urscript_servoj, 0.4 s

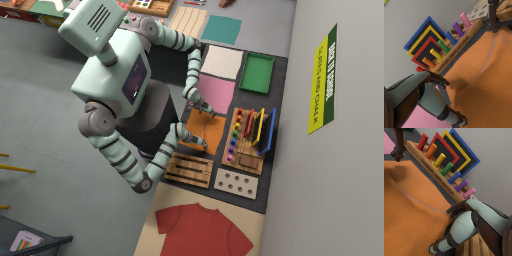R joints 38 40 -72 117 39 -100 116, 379 -103 40, 0 0 -100, 100 -3 0, 71, tips 13 -3 105, 18 81 106, 3 81 106. L joints 38 38 -71 116 38 -98 113, 381 91 39, 0 0 -100, -100 2 0, 71, tips 12 2 105, 18 -80 105, 3 -81 105. Torso joints 324. Base. Camera 486 -371 1049, -16 32 -93, 96 28 -6
servoj([0.6689, 0.6939, -1.2485, 2.0419, 0.6723, -1.7420, 2.0309]) # right
rq_move(30) # right
set_thumb([0.013, -0.003, 0.105]) # right
set_index([0.018, 0.081, 0.106]) # right
set_middle([0.003, 0.081, 0.106]) # right
servoj([0.6708, 0.6643, -1.2413, 2.0207, 0.6658, -1.7186, 1.9689]) # left
rq_move(32) # left
set_thumb([0.012, 0.002, 0.105]) # left
set_index([0.018, -0.080, 0.105]) # left
set_middle([0.003, -0.081, 0.105]) # left
set_torso([0.324])
set_base([0.000, 0.000, 0.0000])

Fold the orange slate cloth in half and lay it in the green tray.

servoj([0.6665, 0.6830, -1.2893, 1.9854, 0.6143, -1.6737, 2.0312]) # right
rq_move(44) # right
set_thumb([0.013, 0.000, 0.105]) # right
set_index([0.018, 0.080, 0.106]) # right
set_middle([0.003, 0.078, 0.105]) # right
servoj([0.6744, 0.6561, -1.2831, 1.9566, 0.6022, -1.6302, 1.9593]) # left
rq_move(52) # left
set_thumb([0.013, -0.002, 0.105]) # left
set_index([0.018, -0.077, 0.106]) # left
set_middle([0.003, -0.079, 0.105]) # left
set_base([0.000, 0.000, -0.0001])
